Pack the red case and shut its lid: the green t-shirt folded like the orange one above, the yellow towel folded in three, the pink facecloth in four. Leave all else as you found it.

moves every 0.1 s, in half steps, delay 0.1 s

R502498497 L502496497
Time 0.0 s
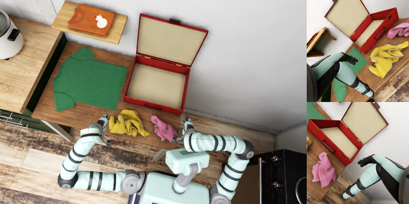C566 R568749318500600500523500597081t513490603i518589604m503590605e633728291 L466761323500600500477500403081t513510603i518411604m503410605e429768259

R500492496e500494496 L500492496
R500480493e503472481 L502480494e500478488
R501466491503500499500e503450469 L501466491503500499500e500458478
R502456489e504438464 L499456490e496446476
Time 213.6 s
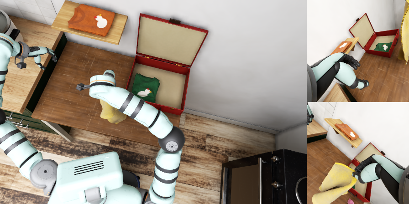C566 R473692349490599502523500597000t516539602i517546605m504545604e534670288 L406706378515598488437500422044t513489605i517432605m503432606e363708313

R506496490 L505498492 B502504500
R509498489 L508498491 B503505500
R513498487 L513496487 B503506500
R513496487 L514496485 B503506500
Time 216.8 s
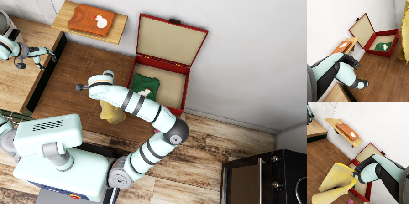C566 R473692349490600502523500597000t516539602i517546605m504545604e538668295 L405706378515598488438500422044t513489605i517432605m503432606e328704340

R522496476 L522496476 B507513500
R523496479 L521498478 B507512500
R523498479 L523498479 B506512500
R522496481 L522496481 B506512500
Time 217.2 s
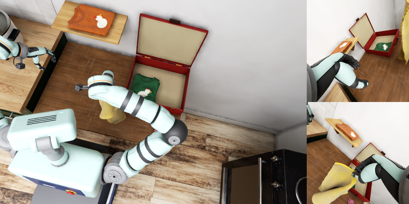C566 R473692349490600502523501597000t516539602i517546605m504545604e537670294 L405706378515598488437500422044t513489605i517432605m503432606e324703347

R518496479 L519496481 B506511500
R517496480 L516496482 B506510500
R516498482 L516498482 B505510500
R515498484 L517498485 B505509500
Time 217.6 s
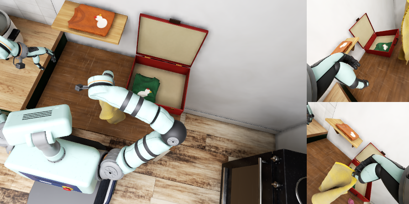C566 R472692349490600502523501597000t516539602i517546605m504545604e536671294 L405706378516598488438500422044t513489605i517432605m503432606e322702351

R514496485 L515496484 B505508500
R514496485 L514496485 B504507500
R513498487 L513496487 B503507500
R511496486 L511496486 B503506500
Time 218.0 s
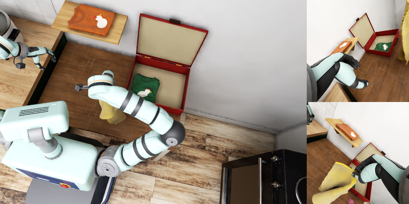C566 R472692349490600502523501597000t516539602i517546605m504545604e535672294 L405706378515598487438500422044t513489605i517432605m503432606e320701355

R508496488 L508498488 B503506500
R508498491 L506498490 B503505500
R507498493 L504498493 B502504500
R506496494 L506496494
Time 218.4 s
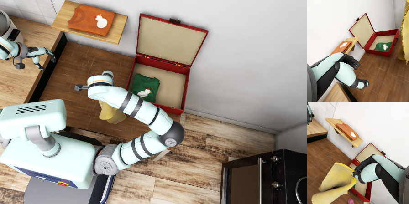C566 R472692349491600502523501597000t516539602i517546605m504545604e535673294 L404706378516598488437500422044t513489605i517432605m503432606e319701357

R504496493 B501502500
L504496493
hold
hold
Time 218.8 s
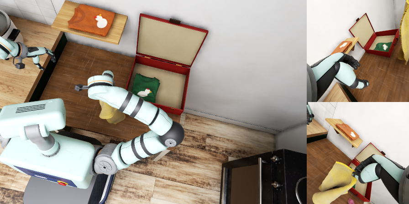C566 R472692349490600502523501597000t516539602i517546605m504545604e535673294 L405706378515598488437500422044t513489605i517432605m503432606e319700358

hold
hold
hold
R485498498497498498500 L485510505503506502500
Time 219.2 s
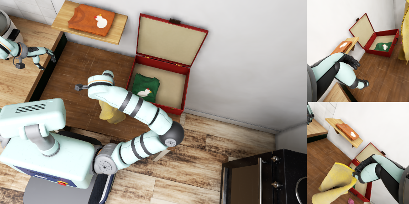C566 R472692349490600501523501597000t516539602i517546605m504545604e535673294 L405706378515598487437500422044t513489605i517432605m503432606e319700358

R469498500494494498500 L471522512505510503500
R462498504492492497500 L463526517506512506500
R462500504492494497500 L465526518506514506500
R466500502494494498500 L468526517506512506500
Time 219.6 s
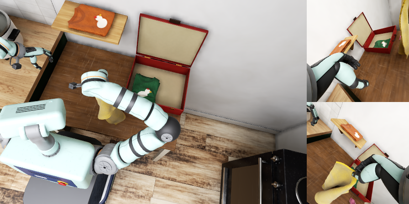C566 R466692349492600496519505598000t516539602i517546605m504545604e531671298 L399711381511599490432501427044t513489605i517432605m503432606e315704356

R467498500494492498500 L469524516506512506500
R467498500492492497500 L467524515507512504500
R467500500492494497500 L467526515507512504500
R467500500492494497500 L467526515506514506500
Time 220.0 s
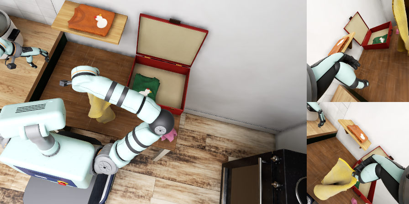C566 R458693350495599490514510598000t516539602i517547605m504545604e525667303 L391718385507600494425501434044t513489605i517432605m503432606e309708351

R466498502494494498500 L468524517506512506500
R466498502493494500500 L468524517506512506500
R467500500491492499500 L469526516506512506500
R468500501492492497500 L469526516506512506500
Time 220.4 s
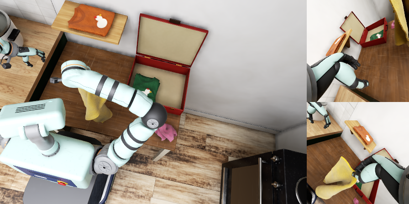C566 R450693351497599484509516598000t516539602i517547605m504545604e518665307 L383724390503600497419501442044t513489605i517432605m503432606e305710346

R471498501494494498500 L470522514504512505500
R482498498 L482512505503508502500
R495498497 L496502500
hold
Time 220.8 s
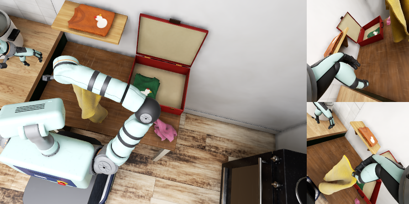C566 R445694351499598480506520598000t516539602i517547605m504545604e513663311 L378729393500600500415500448044t513489605i517432605m503432606e303711342

hold
hold
hold
hold
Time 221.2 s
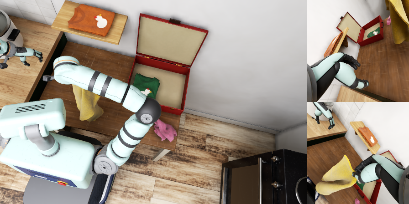C566 R445694351498598481506520598000t516539602i517547605m504545604e513663311 L378728393500600500415500448044t513489605i517432605m503432606e303711342

hold
hold
hold
hold
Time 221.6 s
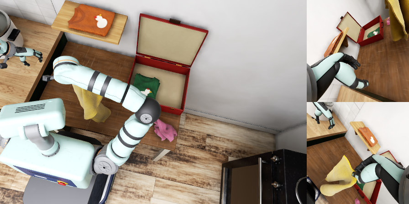C566 R445694351498598481506520598000t516539602i517547605m504545604e513663311 L378728393500600500415500448044t513489605i517432605m503432606e303711342

hold
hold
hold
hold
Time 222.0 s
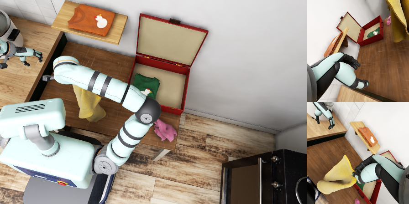C566 R445694351498598481506520598000t516539602i517547605m504545604e513663311 L378728393500600500415500448044t513489605i517432605m503432606e303711342

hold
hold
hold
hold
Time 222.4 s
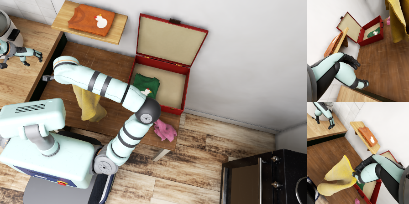C566 R445694351498598481506520598000t516539602i517547605m504545604e513663311 L378728393500600500415500448044t513489605i517432605m503432606e303711342

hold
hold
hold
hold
